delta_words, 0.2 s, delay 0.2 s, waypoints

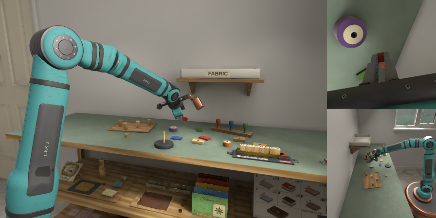R 94 291 1162, 29 74 61, -20 -58 79, 13. Base. Camera 1163, 0 20 98, 100 1 0

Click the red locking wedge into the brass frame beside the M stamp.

R right 100 up 20 near 100 tipaway 10 cw 19 tipleft 17 close 13 B500499500
